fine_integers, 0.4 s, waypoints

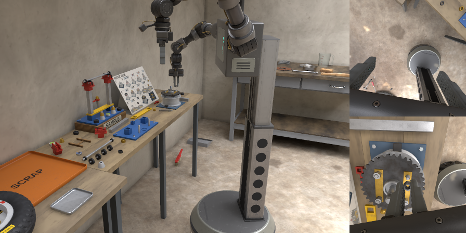R 357 -626 157, 0 1 -100, -99 16 0, 12. L 448 374 540, 0 0 -100, 0 -100 0, 110. Base. Camera 434 1746 785, -3 -94 -35, -100 3 0
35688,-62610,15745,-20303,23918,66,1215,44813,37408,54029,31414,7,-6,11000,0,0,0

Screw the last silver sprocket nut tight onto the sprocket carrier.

35846,-62551,15730,-20228,24079,6,34,44830,37362,54082,31416,12,-10,11000,0,0,4
